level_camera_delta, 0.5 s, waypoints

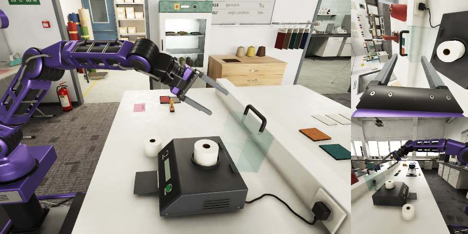R 120 227 522, 83 56 9, -55 83 -4, 65. Camera 542, 0 47 88, 100 0 0

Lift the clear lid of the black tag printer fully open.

R500501499500500502515
